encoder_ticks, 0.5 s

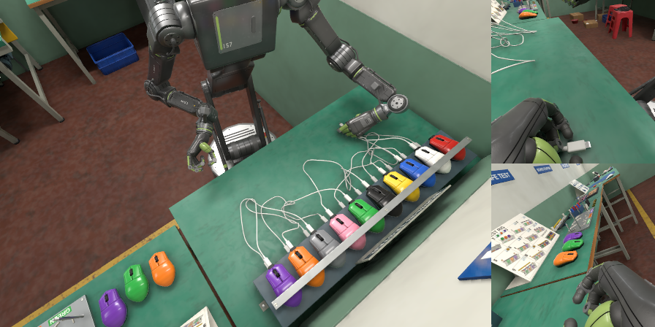R joints -20 25 -24 127 -54 -67 150, 410 -258 101, 92 16 -35, 17 -99 -1, 10, tips 18 29 106, 18 64 107, 6 43 74, -10 40 66, -22 39 60. L joints 25 36 -5 60 75 -110 -69, 373 350 -1, -49 -13 -86, -28 96 1, 12, tips 18 -28 106, 18 -66 107, 6 -44 74, -10 -41 66, -21 -39 60. Torso joints 455. Base. Camera 841 -229 855, -47 13 -87, 35 93 -5
1825,2328,1779,3498,1429,1290,3756,10,18,29,106,18,64,107,6,43,74,-10,40,66,-22,39,60,2335,2454,1992,2736,2905,793,1260,12,18,-28,106,18,-66,107,6,-44,74,-10,-41,66,-21,-39,60,455,0,0,2048

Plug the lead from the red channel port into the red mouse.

1826,2328,1779,3499,1429,1290,3755,10,18,29,106,18,64,107,6,43,74,-10,41,66,-21,39,60,2336,2457,1984,2727,2910,802,1254,7,18,-32,107,18,-62,108,6,-43,73,-10,-41,66,-21,-39,59,454,0,0,2048
